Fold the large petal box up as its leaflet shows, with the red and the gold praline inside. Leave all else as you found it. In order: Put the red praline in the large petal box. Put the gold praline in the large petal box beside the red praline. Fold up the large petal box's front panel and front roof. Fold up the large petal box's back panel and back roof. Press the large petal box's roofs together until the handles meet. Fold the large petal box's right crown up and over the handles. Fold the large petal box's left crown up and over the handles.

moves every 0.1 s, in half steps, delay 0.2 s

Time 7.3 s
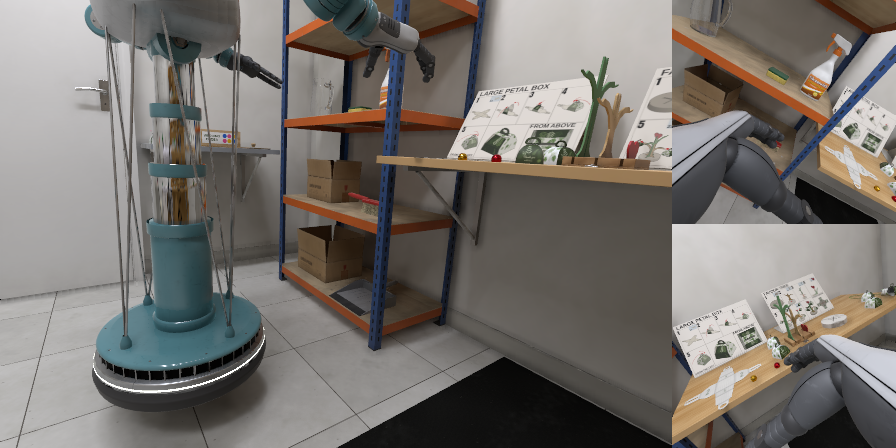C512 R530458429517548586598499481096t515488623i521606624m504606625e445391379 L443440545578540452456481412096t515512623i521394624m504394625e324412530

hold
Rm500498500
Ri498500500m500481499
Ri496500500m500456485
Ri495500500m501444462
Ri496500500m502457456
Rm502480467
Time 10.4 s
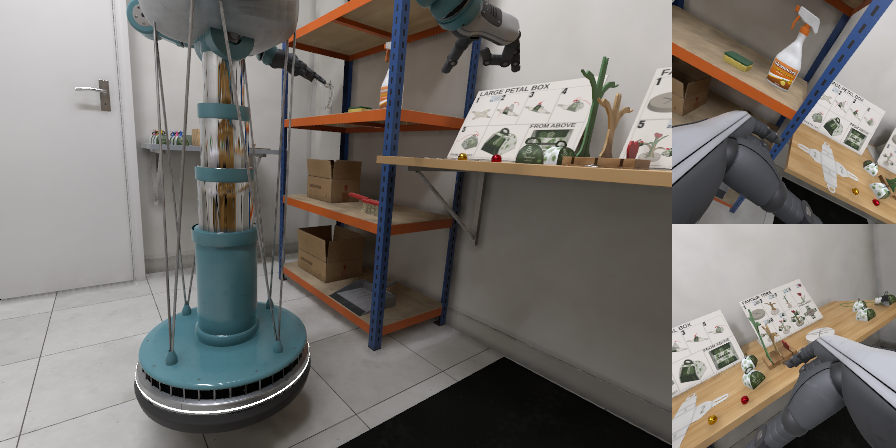C512 R572458407520548585597499478072t515488623i516605624m506544574e485391360 L489440526576540450453481414072t515512623i516395624m506456574e369412515

B532448494
B530452494
B527456495
B523462496
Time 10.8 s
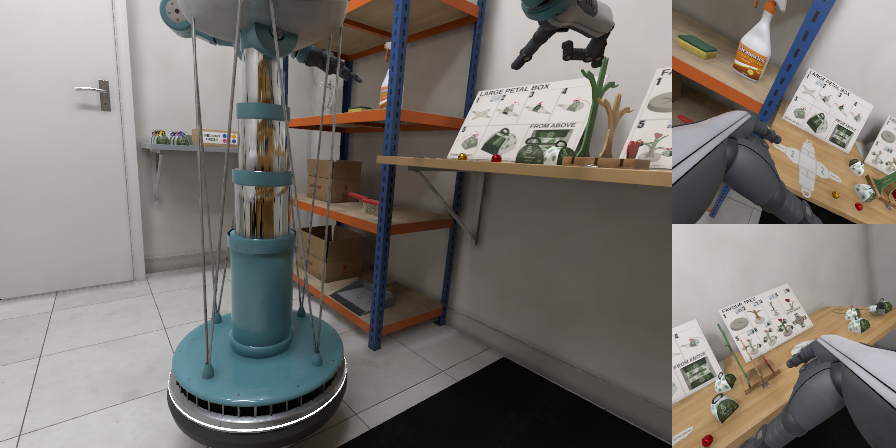C512 R596458394522548585597499476072t515488623i516605624m506544574e509391348 L516440514575541448451481415072t515512623i516395624m506456574e396412505

B519470497
B514478498
B509486498
B503494499
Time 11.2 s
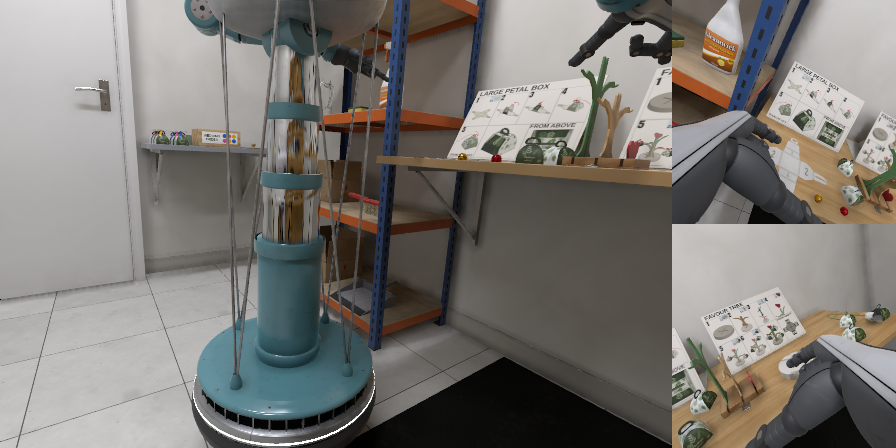C512 R612458385522548585597499475072t515488623i516605624m506544574e523391341 L532440506575541447450481415072t515512623i516395624m506456574e411412499

hold
hold
hold
hold
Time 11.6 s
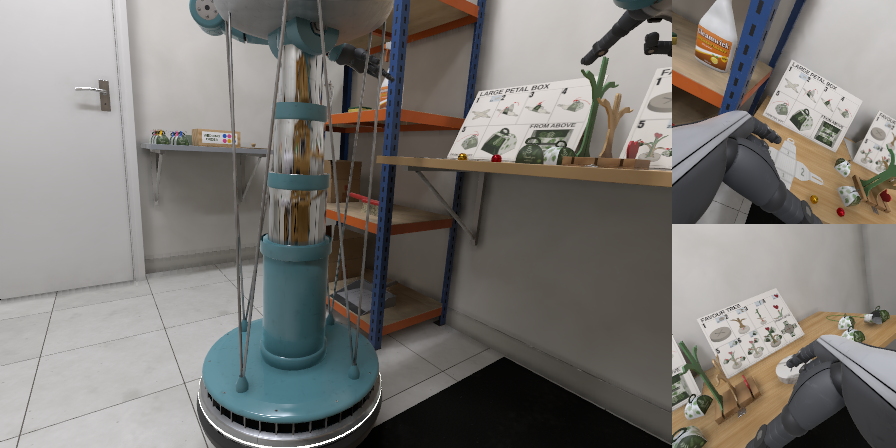C512 R612458385523548585597498475072t515488623i516605624m506544574e524391340 L532440506575540447450481415072t515512623i516395624m506456574e413412498

hold
hold
hold
hold
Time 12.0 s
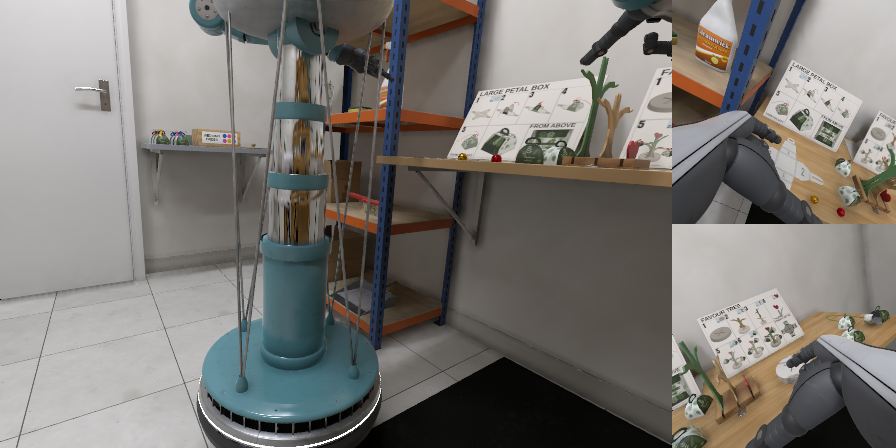C512 R612458385523548585597499475072t515488623i516605624m506544574e524391340 L533440506575540447450481415072t515512623i516395624m506456574e413412499

hold
R500506500 L500506500
R500518500e506512498 L500518500e502516489
R500530500e508522494 L500530500e502532482
R500542500e508532494 L500540500e503542483
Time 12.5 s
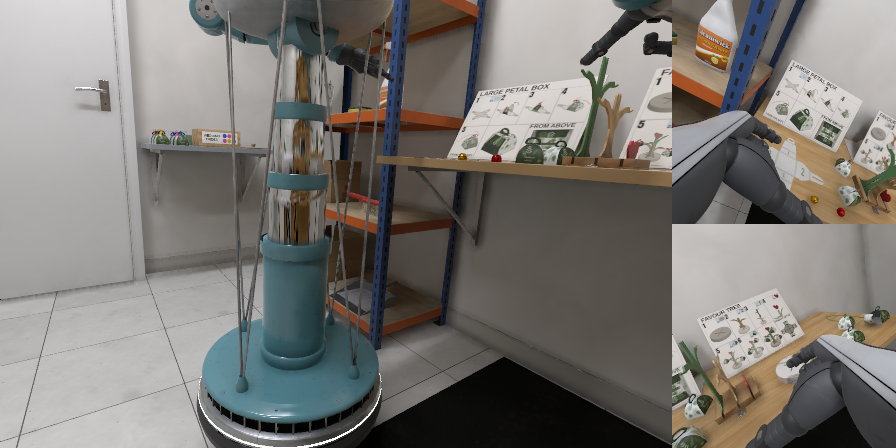C512 R612459385523548585597499475072t515488623i516605624m506544574e525392340 L533442506575540447450481415072t515512623i516395624m506456574e413413498

R500550500e510540501 L500550500e504542488
R500552500e509542503 L500554500e503542491
R500550500e508540502 L500550500e504540492
R500546500e506538501 L500544500e503540493
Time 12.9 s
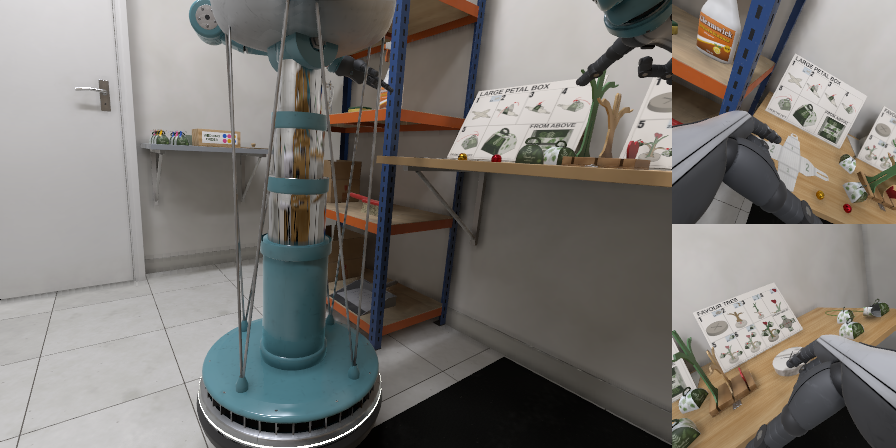C512 R612468385523548585597499475072t515488623i516605624m506544574e527400340 L533451506575541447450481415072t515512623i516395624m506456574e414422495

R500542500e504538499 L500542500e503540493
R500542500e504536499 L500542500e503540493
R500542500e504536499 L500542500e501538494
R500542500e504536499 L500540500e502538496
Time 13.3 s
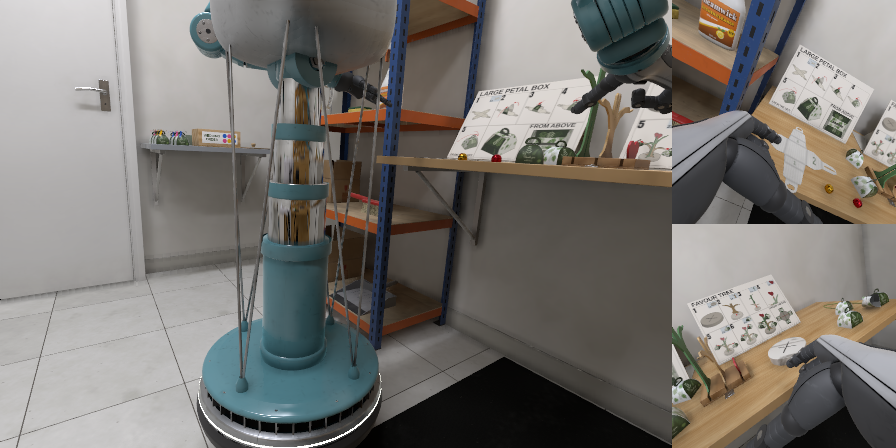C512 R612478385523548585597499475072t515488623i516605624m506544574e528409340 L533461506575541447450481415072t515512623i516395624m506456574e414431493

R500542500e506538501 L500542500e502538496
R500542500e506538501 L500544500e504538495
R500542500e506536501 L500542500e503538493
R500542500e506536501 L500540500e501538494
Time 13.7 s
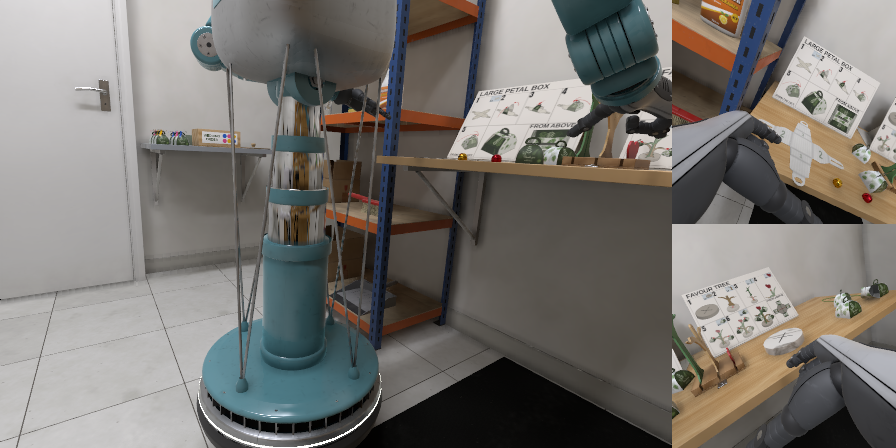C512 R612488385523548585597499475072t515488623i516605624m506544574e530417340 L533470506575540447450481415072t515512623i516395624m506456574e415439493

R500538500e504534499 L500538500e501536494
R500530500e503528498 L500532500e502534492
R500520500e502518496 L500520500e502526492
Re503506498 Le503512493
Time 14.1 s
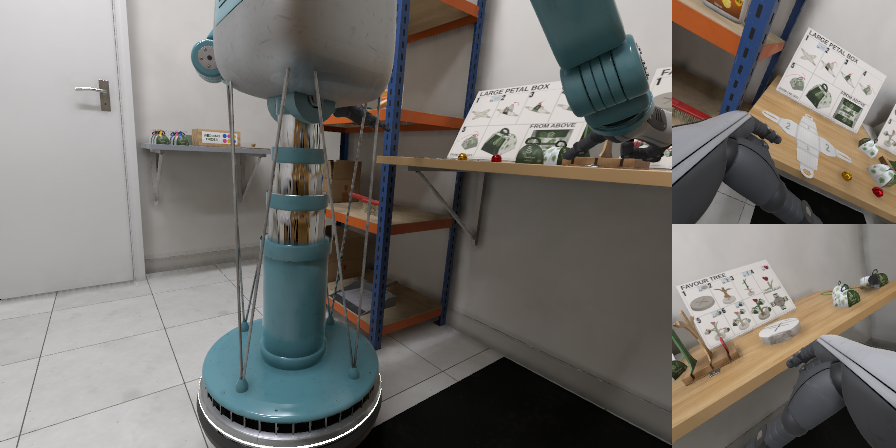C512 R612496385523548585597499475072t515488623i516605624m506544574e531424340 L533479506575541447450481415072t515512623i516395624m506456574e415447491

hold
hold
hold
hold
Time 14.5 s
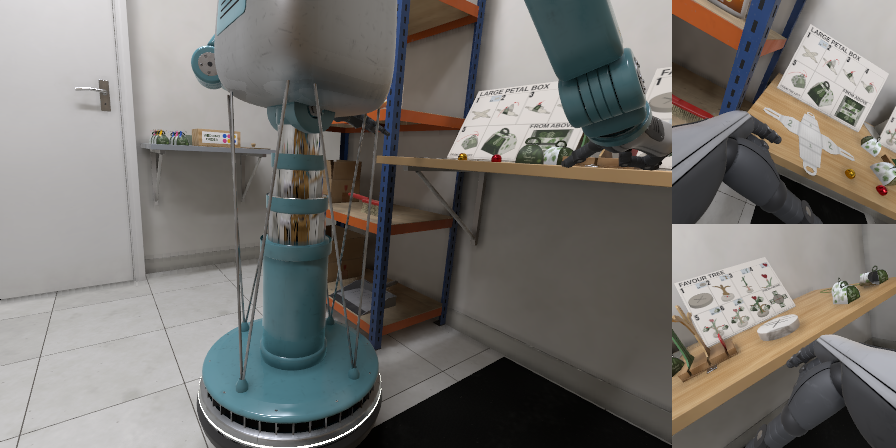C512 R612498385523548585597499475072t515488623i516605624m506544574e531424340 L533480506575540447450481415072t515512623i516395624m506456574e415448490

R501500502e508494497
Re520486494
Re531478492
Re536476493
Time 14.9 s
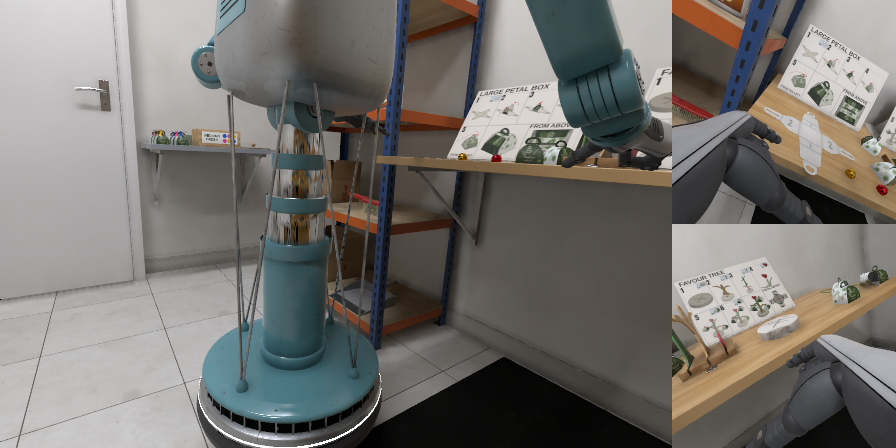C512 R612498385523548585597499475072t515488623i516605624m506544574e533423339 L533480506575540447450481415072t515512623i516395624m506456574e415448490

Re540476495
Re541476497
Re545476499
R499500503t500503501i500492502e542478501 L502500499t500497501i500508502
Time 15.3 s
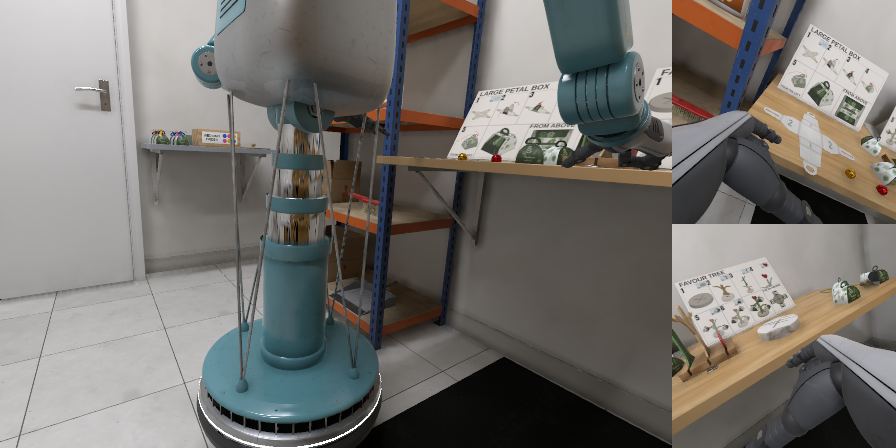C512 R612498385523548585597499475072t515488623i516605624m506544574e541418338 L533480506575540447450481415072t515512623i516395624m506456574e415448490

R495498515500502500500t500509501i500486501e514490500 L509502496500502500500t500491501i500514501
R489496534498506501500t500511501i500484501e486500497 L519502492503504501500t500489501i500516501
R480492561498512504500t500511501i500488500 L532504486506506501500t500489501i500512500
R476488583498514504500t500511500i500489500 L544506480508508502500t500489500i500511500
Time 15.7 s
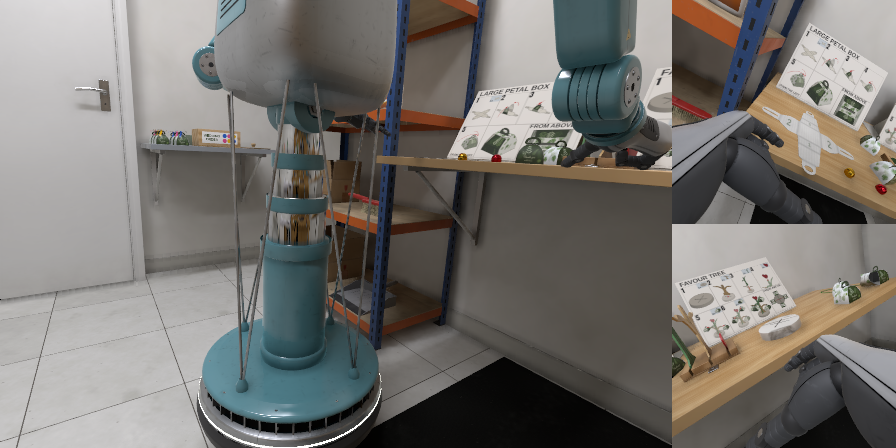C512 R611497388524549584596499473057t515496624i516592625m506544574e544415338 L535480505574541447449482416057t515505624i516408625m506456574e417449490

R473486590497516502500t500512500i500487500e402560515 L554508476508508502500t500488500i500512500
R474482591497514502500t500511500i500489500e423558525 L560508475509510503500t500489500i500511500e555532507
R473482597497514502500t500511500i500495500e469544523 L565508471509512503500t500489500i500505500e557532525
R471486601495516503500t500501500 L568510472511512502500t500499500e561530534
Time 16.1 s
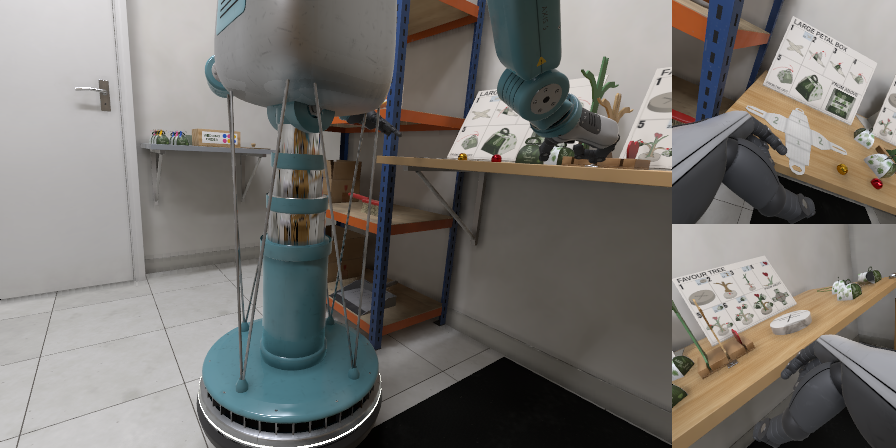C512 R606494407533551580592501462037t515509625i516578625m506544574e528426340 L546482500570545445444486418037t515491625i516422625m506456574e428455489

R469488602493516504500t501511499i501487498m500500498 L569512471511512502500t501489499i501513498m500500498e566528531
R469488602494516506500t500501500i500499500m500499500 L570510468512512504500t500499500i500501500m500501500e569524529
R469486602496516505500t500504500 L570510468512512504500t499496500m500500501e573520526
R469486602496516505500t500501500i499506501m500500501 L568508469511512502500t500499500m500500501e573514519
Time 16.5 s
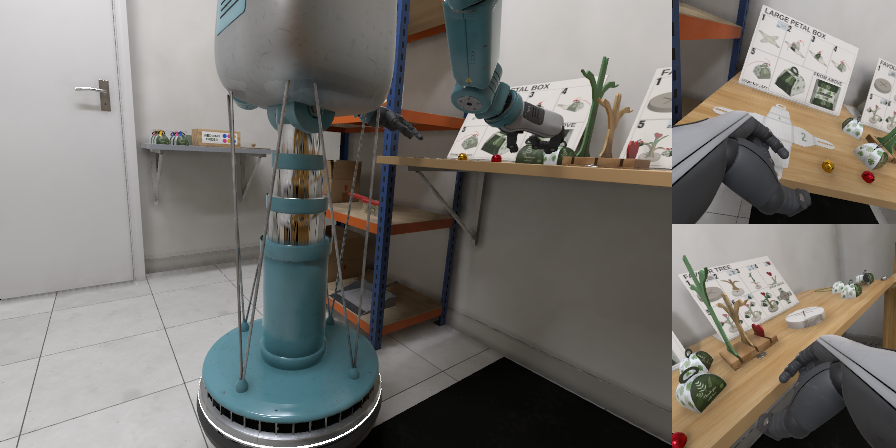C512 R600491428541554573587502451024t516517624i516569625m506544573e528436348 L560485493563552443437492423024t516483624i516430625m506456573e442461496

R470486599495516503500 L562508474509512503500t500498500i499498500
R472484595495516503500t500502500 L554506476508510502500
R479488574497512502500 L538506482506506501500
R487492549499508503500 L526504488504504502500e527500508
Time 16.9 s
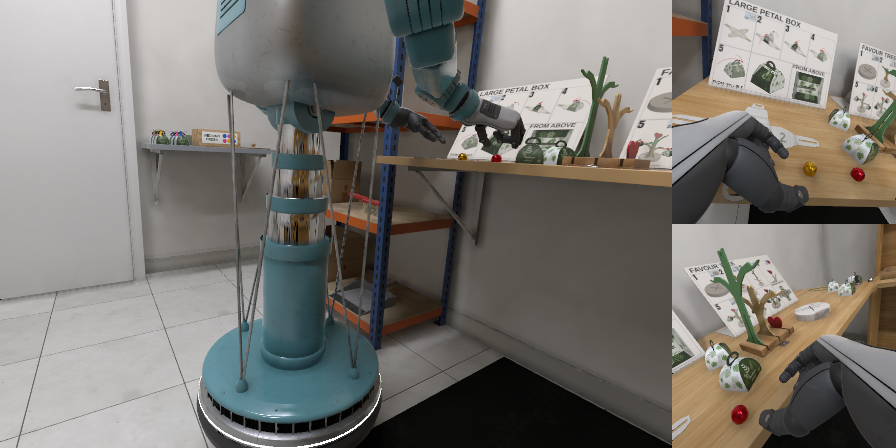C512 R593488449548558566580503440026t516518624i515575626m506543574e523452367 L574487488558557442431496428026t515482624i515425625m506456574e456463499

R492496524 L513502494503502501500e516500513
R497498509500500500500 Le504500507
hold
hold
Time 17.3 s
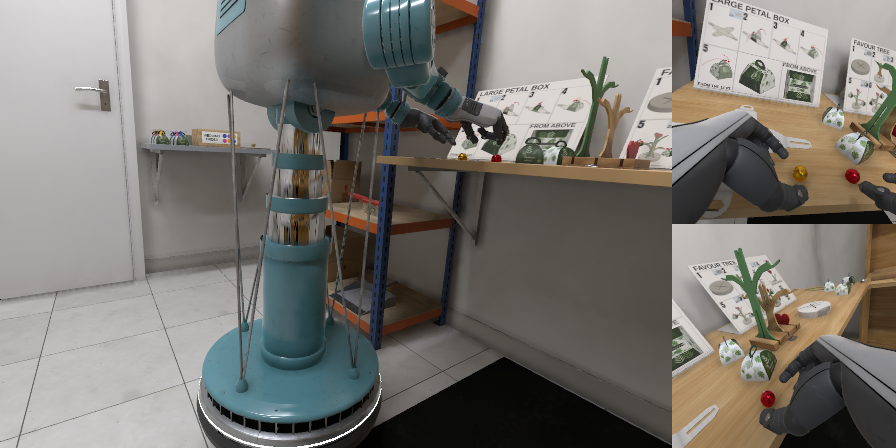C512 R591487456550559564578503437026t516519624i515575626m506544574e521456375 L577487486556559442430497429026t515482624i515425625m506456574e460463500

R502502499
hold
R504504499 L503504501
R513510501 L513510501
R521518503 L525518498e526500514
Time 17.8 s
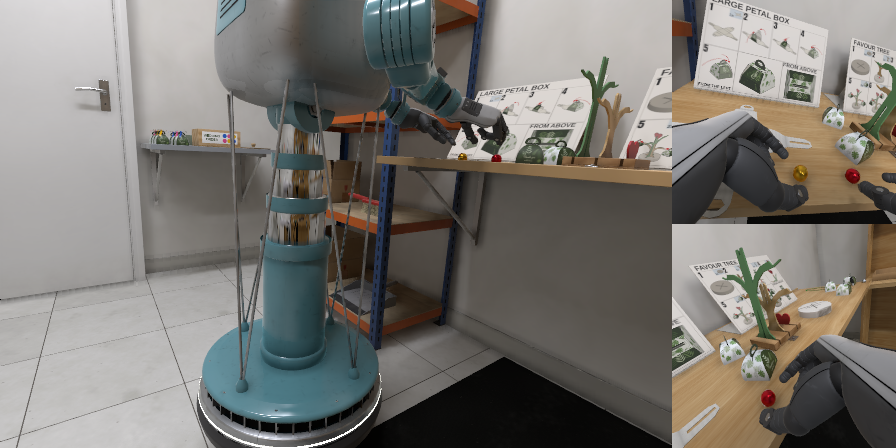C512 R592487456549559564578503437026t516519624i515575626m506544574e522456374 L577487486556559442430497429026t515482624i515425625m506456574e460463500

R530528506 L536526496e536500522
R535532510 L536532493e539498520
R528530513 L528528488e534496511
R517524515 L520522487e524496508
